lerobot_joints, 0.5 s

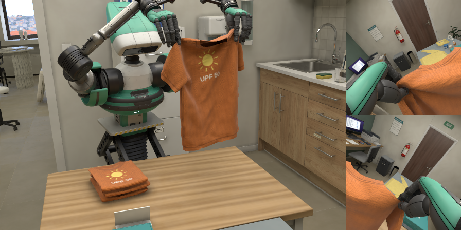R joints 124 26 -61 91 -116 100 -115, 521 -47 537, 33 14 -93, 94 -10 32, 0, tips 15 43 124, 23 52 126, 4 42 123, -13 47 122, -27 49 109. L joints 134 52 -78 90 88 -78 38, 549 195 531, 30 -20 -93, -94 10 -32, 0, tips 14 -40 124, 21 -50 126, 3 -47 125, -12 -47 122, -28 -49 110. Torso joints 228. Base. Camera 1564 -676 641, -83 48 -28, 51 86 -4
{"right_j1.pos": 124.2, "right_j2.pos": 26.2, "right_j3.pos": -61.4, "right_j4.pos": 91.0, "right_j5.pos": -115.9, "right_j6.pos": 100.5, "right_j7.pos": -115.2, "right_grip.pos": 0, "right_thumb_x.pos": 14.6, "right_thumb_y.pos": 43.0, "right_thumb_z.pos": 123.7, "right_index_x.pos": 22.5, "right_index_y.pos": 51.9, "right_index_z.pos": 126.2, "right_middle_x.pos": 4.2, "right_middle_y.pos": 41.8, "right_middle_z.pos": 122.7, "right_ring_x.pos": -12.9, "right_ring_y.pos": 47.2, "right_ring_z.pos": 122.0, "right_little_x.pos": -27.1, "right_little_y.pos": 49.1, "right_little_z.pos": 109.4, "left_j1.pos": 133.7, "left_j2.pos": 52.2, "left_j3.pos": -78.2, "left_j4.pos": 90.4, "left_j5.pos": 88.2, "left_j6.pos": -78.2, "left_j7.pos": 38.4, "left_grip.pos": 0, "left_thumb_x.pos": 13.9, "left_thumb_y.pos": -40.1, "left_thumb_z.pos": 124.3, "left_index_x.pos": 21.1, "left_index_y.pos": -49.9, "left_index_z.pos": 125.5, "left_middle_x.pos": 2.9, "left_middle_y.pos": -47.3, "left_middle_z.pos": 125.1, "left_ring_x.pos": -12.4, "left_ring_y.pos": -46.9, "left_ring_z.pos": 121.9, "left_little_x.pos": -27.8, "left_little_y.pos": -48.6, "left_little_z.pos": 109.5, "t1.pos": 227.6, "forward.pos": 0.0, "left.pos": 0.0, "turn_left.pos": 0.0}

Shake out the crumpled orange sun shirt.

{"right_j1.pos": 127.6, "right_j2.pos": 27.1, "right_j3.pos": -64.8, "right_j4.pos": 90.7, "right_j5.pos": -113.6, "right_j6.pos": 98.2, "right_j7.pos": -114.5, "right_grip.pos": 0, "right_thumb_x.pos": 20.0, "right_thumb_y.pos": 74.5, "right_thumb_z.pos": 106.6, "right_index_x.pos": 18.4, "right_index_y.pos": 29.7, "right_index_z.pos": 115.8, "right_middle_x.pos": 4.9, "right_middle_y.pos": 37.8, "right_middle_z.pos": 120.1, "right_ring_x.pos": -12.9, "right_ring_y.pos": 47.6, "right_ring_z.pos": 122.0, "right_little_x.pos": -27.5, "right_little_y.pos": 49.9, "right_little_z.pos": 109.4, "left_j1.pos": 133.7, "left_j2.pos": 51.7, "left_j3.pos": -77.1, "left_j4.pos": 89.8, "left_j5.pos": 87.5, "left_j6.pos": -78.8, "left_j7.pos": 38.3, "left_grip.pos": 0, "left_thumb_x.pos": 19.5, "left_thumb_y.pos": -74.2, "left_thumb_z.pos": 106.4, "left_index_x.pos": 18.9, "left_index_y.pos": -29.0, "left_index_z.pos": 115.7, "left_middle_x.pos": 4.8, "left_middle_y.pos": -37.1, "left_middle_z.pos": 120.2, "left_ring_x.pos": -12.4, "left_ring_y.pos": -47.7, "left_ring_z.pos": 121.9, "left_little_x.pos": -27.8, "left_little_y.pos": -49.5, "left_little_z.pos": 109.5, "t1.pos": 229.1, "forward.pos": 0.0, "left.pos": 0.0, "turn_left.pos": 0.0}
